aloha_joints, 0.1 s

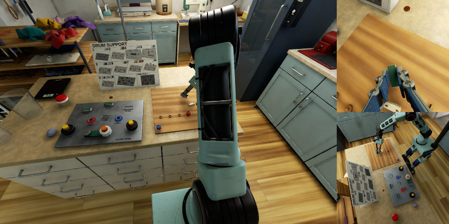R joints 0 41 -27 94 59 53 76, 626 -78 64, 33 34 -88, 72 -70 0, 19. Torso joints 337. Base. Camera -2 123 611, 66 -10 -74, -15 -99 0
[-0.005, 0.709, -0.473, 1.636, 1.024, 0.919, 1.323, 0.14, 0.337, 0.000, 0.000, 0.000]

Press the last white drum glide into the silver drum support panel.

[-0.062, 0.678, -0.459, 1.638, 0.976, 0.944, 1.337, 0.07, 0.337, 0.000, 0.000, 0.000]
